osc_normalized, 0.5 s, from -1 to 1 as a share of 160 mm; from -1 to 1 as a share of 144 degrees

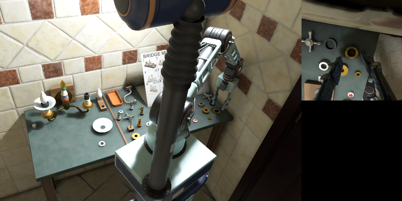R 189 -600 67, 0 0 -100, -99 -17 0, 49. Base. Camera -355 473 1049, 53 -52 -67, -64 -76 9

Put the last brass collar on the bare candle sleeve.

[-0.001, 0.000, -0.147, 0.000, 0.000, 0.000, 0.29, 0.000, 0.000, 0.000]
